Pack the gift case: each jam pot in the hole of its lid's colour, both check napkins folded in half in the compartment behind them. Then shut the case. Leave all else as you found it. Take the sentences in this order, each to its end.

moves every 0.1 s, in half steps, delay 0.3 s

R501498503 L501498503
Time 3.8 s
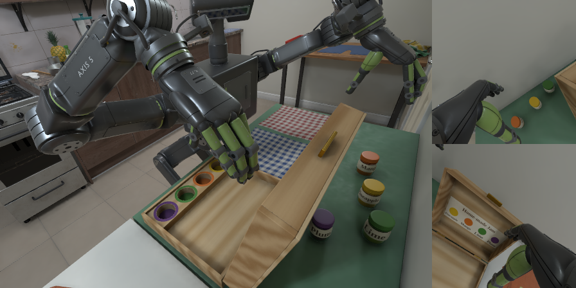C533 R498550322500600500577500437096t515488623i521606624m504606625r487607622l472604602e419546347 L592552373500600500422500563096t515512623i521394624m504394625r487393622l472396602e600530455

hold
Li501500500r500511501l500502501
Li502500500m501500500r500542494l502524507
Li502500500m502500500r502563467l506554496
Lr503550448l507561468
Ll505538455
Ll501511465
Ll500500486
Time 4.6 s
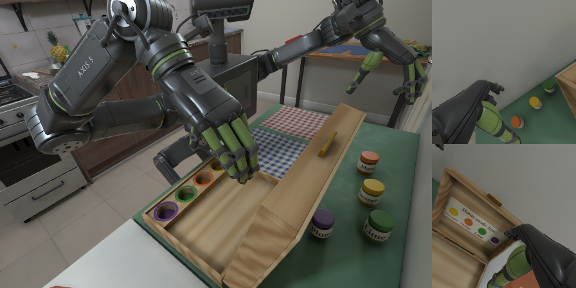C533 R498550322500600500577500437096t515488623i521606624m504606625r487607622l472604602e419546347 L592552373500600501422500563096t515512623i523395624m505394625r488450602l476438605e600530455

Lt500499500i501501500m500501500r500500495l500499494
L504510506500502500500t500488501i501515501m500512500
L513528511500504500500i500515501
L526550518500506500500t500486501i500513500m500512500
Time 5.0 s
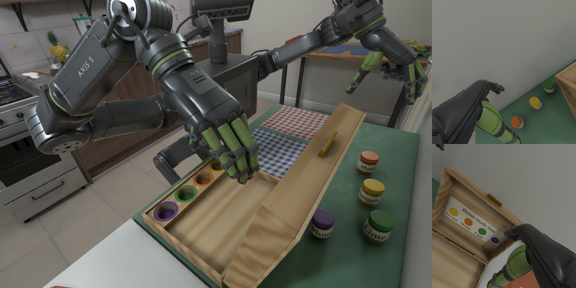C533 R498550322500600500577500437096t515488623i521606624m504606625r487607622l472604602e419546347 L592552373500600501422500563096t515512623i523395624m506394625r490460570l478462563e600530455

L534568523498508499500t500493500i500505500m500510500
L540582525497512501500t500494500i500504500m500505500
L542586525499512502500t500496500m500504500
L541588527500512500500t500491500i500505500m500503500r500499499l500500499e531550545
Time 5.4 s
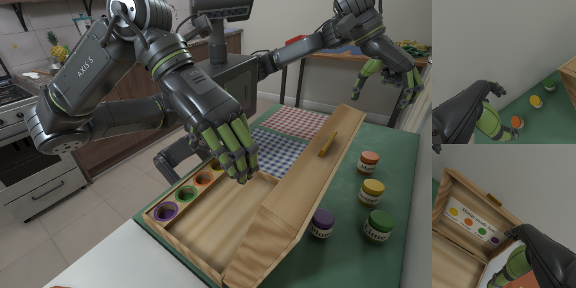C533 R498550322500600500577500437096t515488623i521606624m504606625r487607622l472604602e419546347 L595560375500600501424500566074t515498624i524411625m506407625r490460566l479461560e606537460

L539588527500512500500t500498500i500501500m500501500
L536584523500510500500i500499500m500501500r499500500
L531580520500508500500t500503500r500500501
L521564514500506500500l501500500
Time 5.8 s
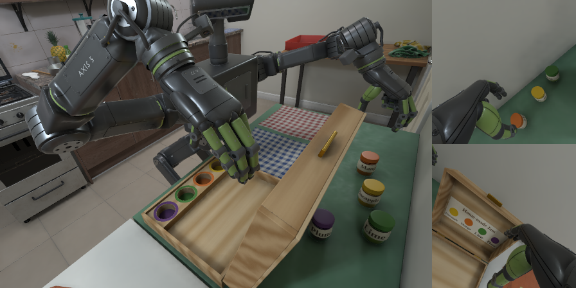C533 R499550322500600500577500437096t515488623i521606624m504606625r487607622l472604602e419546347 L604579380500600500431500572061t515490624i524415625m506413625r490460566l478461559e614548470

L510544508
L501524504
L499512504
L501504503
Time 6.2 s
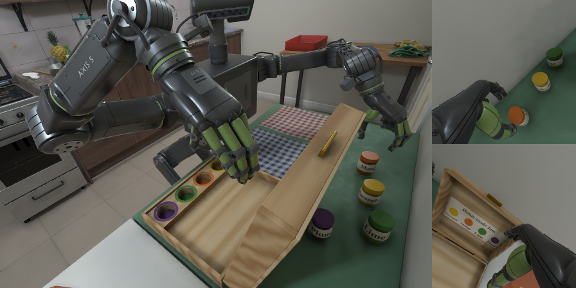C533 R499550322500600500577500437096t515488623i521606624m504606625r487607622l472604602e419546347 L610595383500600500435500576064t515492624i524414625m506414625r490460566l479461559e616557475

hold
hold
hold
hold
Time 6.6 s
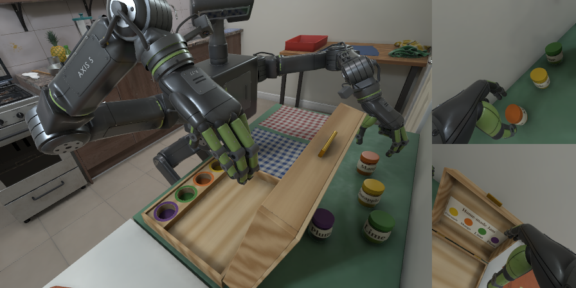C533 R498550322500600500577500437096t515488623i521606624m504606625r487607622l472604602e419546347 L610598383500600500435500576064t515492624i524414625m506414625r490460566l479461559e616558475

hold
L499496504
L499494504
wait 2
L501500503
L502512505
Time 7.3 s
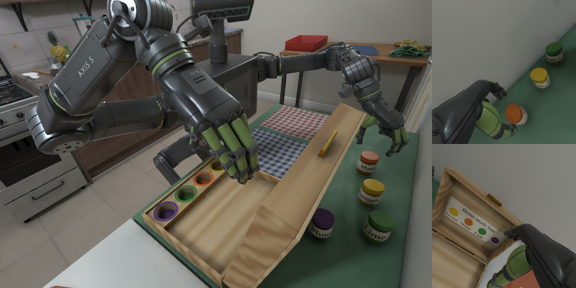C533 R498550322500600500577500437096t515488623i521606624m504606625r487607622l472604602e419546347 L610597384500600500435500576064t515492624i524414625m506414625r490460566l479461559e616558475

L502526507
L502534505e502514505
L501536504e502514505
L501530504e501512503
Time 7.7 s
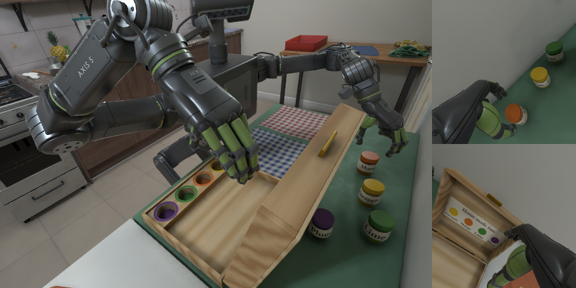C533 R498550322500600500577500437096t515488623i521606624m504606625r487607622l472604602e419546347 L610600384500600500435500576064t515492624i524414625m506414625r490460566l479461559e617560476

L501522503e501512503
L499512502e500504500
R499496504
hold
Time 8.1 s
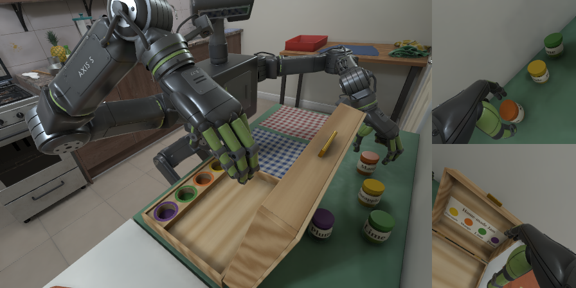C533 R498550322500600500577500437096t515488623i521606624m504606625r487607622l472604602e419546347 L610607384500600500435500576064t515492624i524414625m506414625r490460566l479461559e617562477

hold
Lt500495500i500505500m501505500
hold
Lt500495500i500505500m500505500
Lt500496500i500505500m500505500
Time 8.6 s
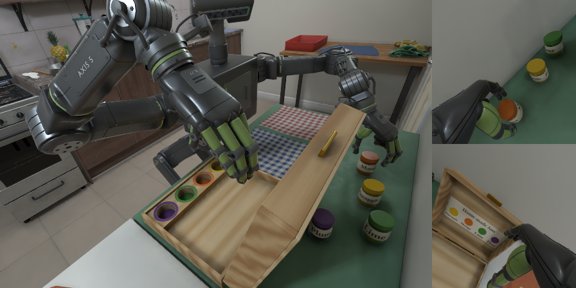C533 R498550322500600500577500437096t515488623i521606624m504606625r487607622l472604602e419546347 L610607384500600500435500576064t515492624i524414625m506414625r490460566l479461559e617562477

Lt500496500i500505500m500505500
Lt500496500i500505500m500505500
Lt500496500i500505500m500505500
Lt500496500i500505500m500505500
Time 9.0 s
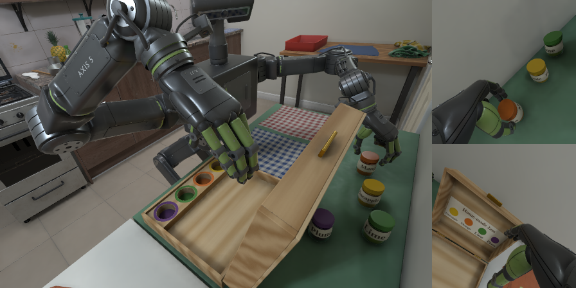C533 R498550322500600500577500437096t515488623i521606624m504606625r487607622l472604602e419546347 L610607384500600500435500576051t515486624i524421625m506421625r490460566l479461559e617562477

Lt500496500i500505500m500505500
Lt500495499i500502499m500503499r500500499
Lt501482496i499507498m500507497r500500497l500499498
Lt502471492i498513497m499512495l500500497
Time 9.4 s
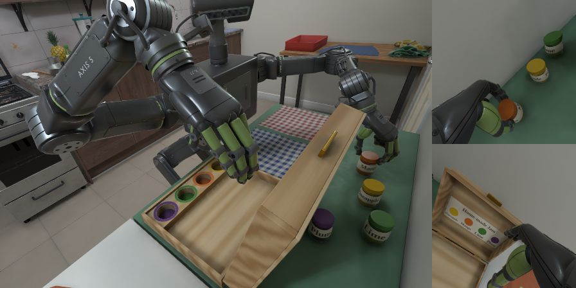C533 R498550322500600500577500437096t515488623i521606624m504606625r487607622l472604602e419546347 L610607384500600500435500576042t515483625i524426626m506426626r490460566l479461559e617562477

L501494503t502469491i498515497m499514495r500500497
L499472502t503469491i498517496m499516495r500500497l501500498
L496448505498496499500m500516495r500500497l501499498
L478432513498486499500r500500497l501499498
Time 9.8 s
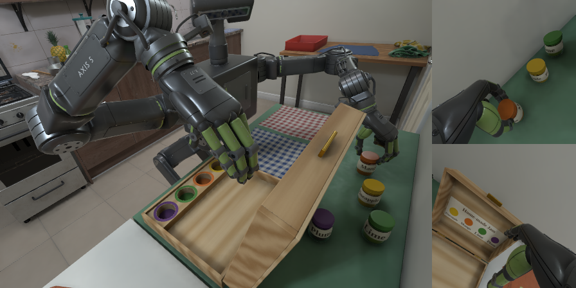C533 R498550322500600500577500437096t515488623i521606624m504606625r487607622l472604602e419546347 L610608384500600500435500576039t515480624i524426625m506427625r490460564l479461557e617562477

L460428522500476500500t502469491r500500497l500500498
L446444527500470500500
L440466532500464500500r499499497l500500498
L439480534502462501500e487468466
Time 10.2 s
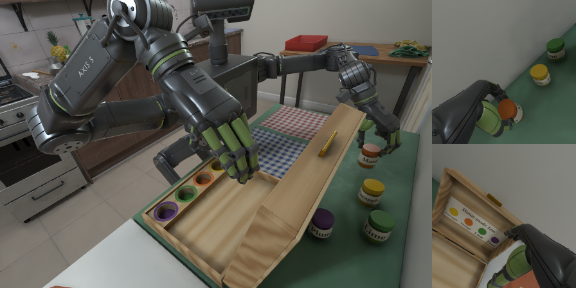C533 R498550322500600500577500437096t515488623i521606624m504606625r487607622l472604602e419546347 L608597386500600500429500571038t515481624i523427625m506428625r491460560l479460554e616556475

L440482532502462501500e484464462
L442484531502464501500r500499499l500499499e479452465
L445488529500466500500e475442470
L460490524500474500500e476450477
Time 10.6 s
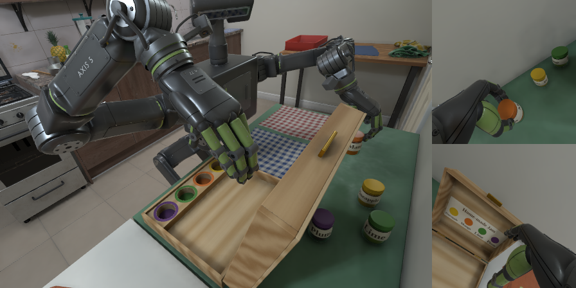C533 R498550322500600500577500437096t515488623i521606624m504606625r487607622l472604602e419546347 L595590392500600500413500550038t515481624i524427625m506428625r490459557l479460552e613549469

L476492515502482501500r500499499l500499499e482464485
L488496509e487474493
L494496504e492480499
L497498503499500502500e496490501
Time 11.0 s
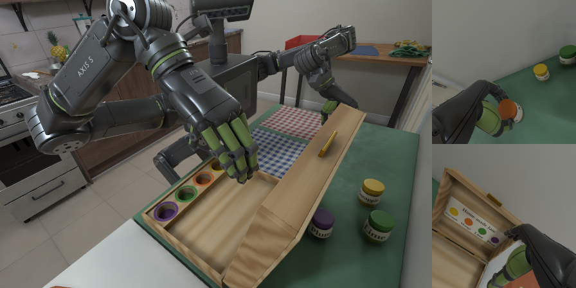C533 R498550322500600500577500437096t515488623i521606624m504606625r487607622l472604602e419546347 L585588397501600500405501530038t515481624i524427625m506428625r490458557l478459551e609539464

hold
hold
L501496503
hold
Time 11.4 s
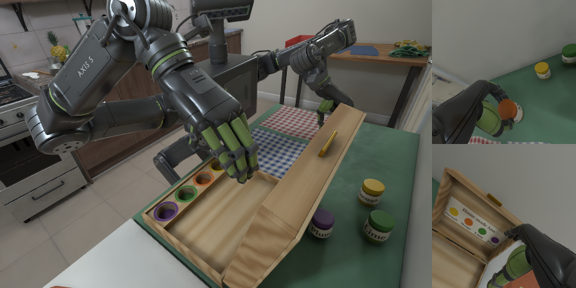C533 R498550322500600500577500437096t515488623i521606624m504606625r487607622l472604602e419546347 L584588398500600500404500528038t515481624i524427625m506428625r490458556l478458551e608536464

hold
B499500498
B497500491
B493500481
B489499470
B486499460
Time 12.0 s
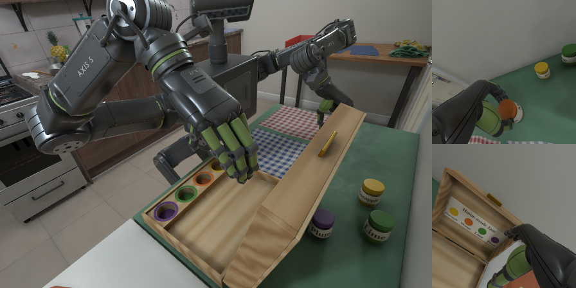C533 R498550322500600500577500436096t515488623i521606624m504606625r487607622l472604602e418546348 L583588398500600500404500528038t515481624i524427625m506428625r490458556l478458551e607536464

B483500451
B480500443
B478500436
B476500431
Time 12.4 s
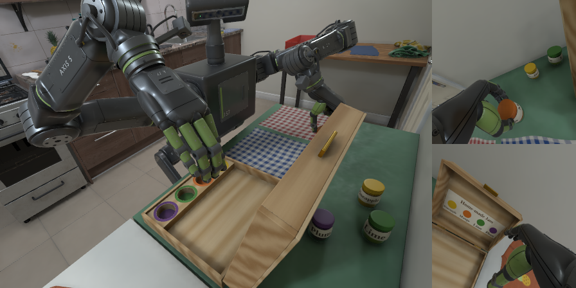C533 R481550325500600500571500429096t515488623i521606624m504606625r487607622l472604602e402547361 L573588392500600500407500537038t515481624i524427625m506428625r490458556l478458551e603536454

B474500426
B473500423
B472500420
B472501419
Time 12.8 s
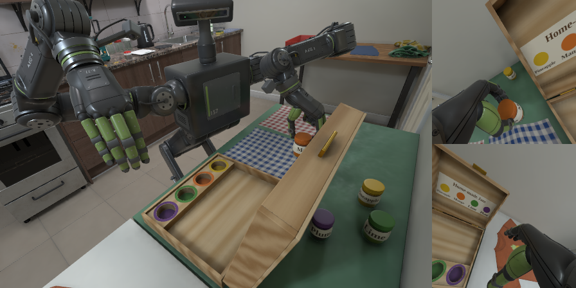C533 R449550337500600500555500417096t515488623i521606624m504606625r487607622l472604602e377546389 L553588385500600500416500555038t515481624i524427625m506428625r490458556l478458551e594536440

B472501419
B473500421
B474500425
B475500430
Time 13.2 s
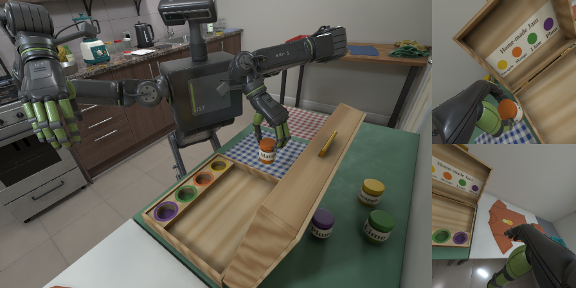C533 R413550360500600500534500406096t515488623i521606624m504606625r487607622l472604602e356546428 L525588382500600500432500573038t515481624i524427625m506428625r490458556l478458551e579536425

B477500436
B480500442
B483500449
B486499458
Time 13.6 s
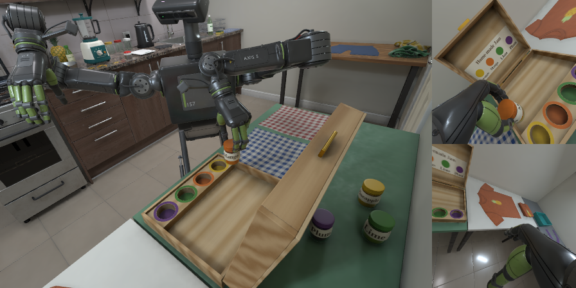C533 R386550389500600500512500401096t515488623i521606624m504606625r487607622l472604602e346546465 L501588385500600500450500586038t515481624i524427625m506428625r490458556l478458551e562536415

B489499468
B492500478
B496500489
hold
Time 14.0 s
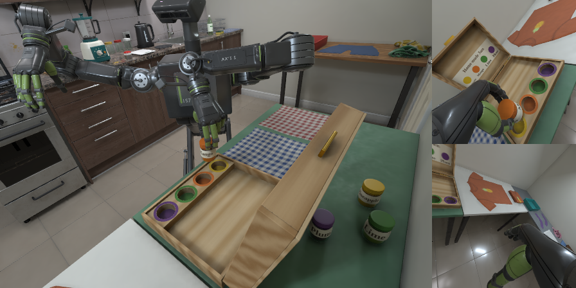C533 R373550410500600500498500400096t515488623i521606624m504606625r487607622l472604602e344546489 L485588389500600500463500593038t515481624i524427625m506428625r490458556l478458551e552536411

hold
hold
hold
Lt501469490m500515495r500499500
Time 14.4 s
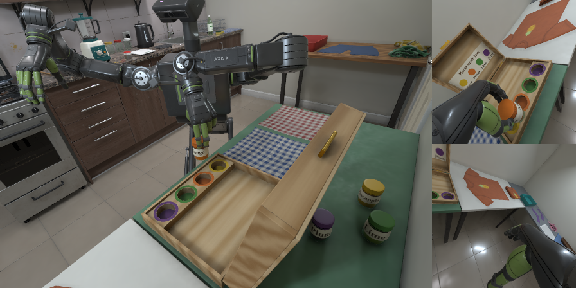C533 R370550414500600500495500400096t515488623i521606624m504606625r487607622l472604602e344546492 L482588391500600500465500594038t515481624i524427625m506428625r490458556l478458551e550536410

hold
hold
hold
L503504484e501492504
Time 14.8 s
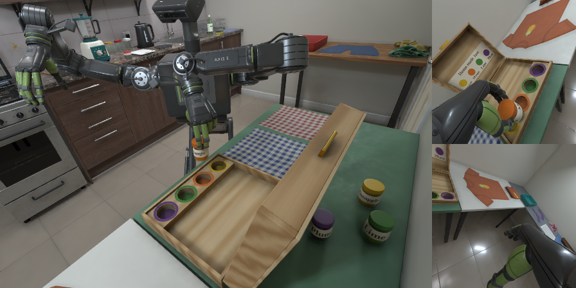C533 R370550414500600500495500400096t515488623i521606624m504606625r487607622l472604602e344546492 L482588390500600500465500594038t515481624i524427625m506427625r490457556l478458551e550536410

L504512465e501490504
L507520451
L507526450
L506528466e498516493
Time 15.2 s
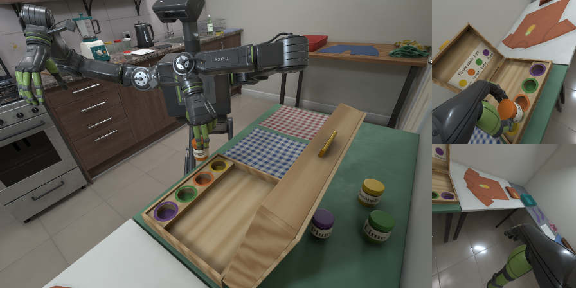C533 R370550414500600500495500400096t515488623i521606624m504606625r487607622l472604602e344546492 L482589388500600500465500594038t514480624i524427625m506427625r490457556l478458551e550535411

L503522486e497508497
L501514498e497506497
L502506501e497506497
L502500501t503469491e498500499
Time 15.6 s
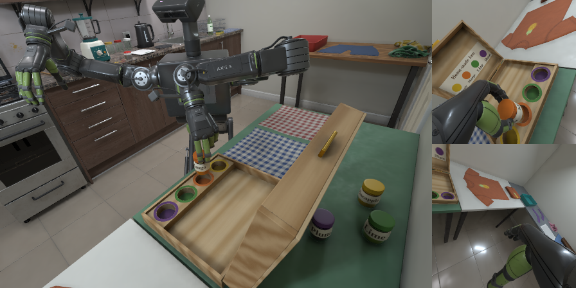C533 R370550414500600500495500400096t515488623i521606624m504606625r487607622l472604602e344546492 L483595379500600501465499594038t514480624i524427625m506427625r490457556l478458551e550539410

hold
hold
hold
L502508501
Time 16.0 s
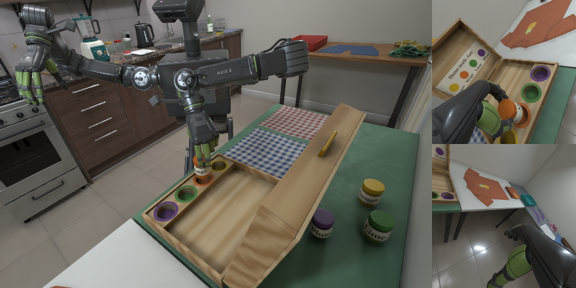C533 R370550414500600500495500400096t515488623i521606624m504606625r487607622l472604602e344546492 L483596379500600500465500594038t514480624i524427625m506427625r490457556l478458551e550539409

L502518501
L502522501
L502520501
L502520501
L501518503
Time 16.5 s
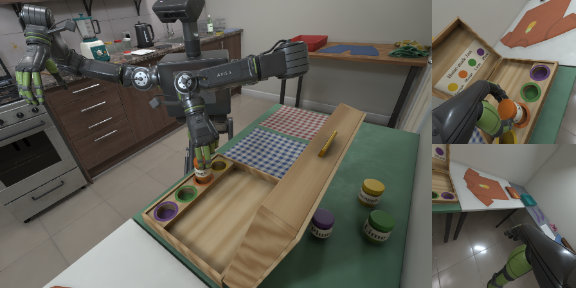C533 R370550414500600500495500400096t515488623i521606624m504606625r487607622l472604602e344546492 L483599379500600500465500594038t514480624i524427625m506427625r490457556l478458551e550541409

L501518503t504469491
L502516501
L502508501
L502500501
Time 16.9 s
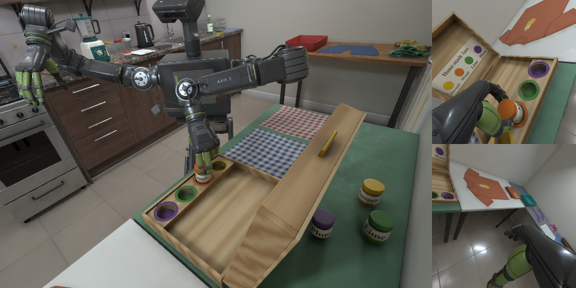C533 R370550414500600500495500400096t515488623i521606624m504606625r487607622l472604602e344546492 L483604379500600500465500594038t514480624i524427625m506427625r490457556l478458551e550544408

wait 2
L502500501t502484497i499508499m500508498
Lt500501500i500501500m500501500
Lt500502500i500498500m500498500
Lt500503500i500496500m500496500
Lt500509500i500489500m500489500r500501502l500501501
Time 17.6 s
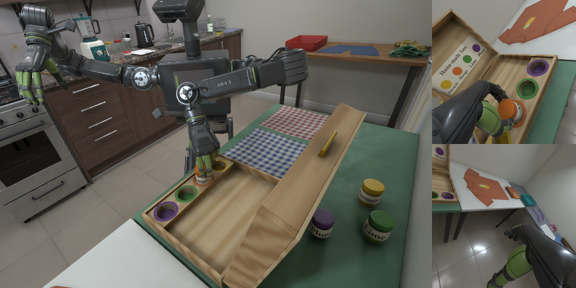C533 R370550414500600500495500400096t515488623i521606624m504606625r487607622l472604602e344546492 L483606379500600500465500594039t515481624i524427625m506427625r490457556l478458551e550544407

Lt500513500i500487500m500487500r500500504l501502505
Lt500508500i500492500m500491500r500501504l500501504
Lm500497500l501502504
Lt500499500r500503504l500501504
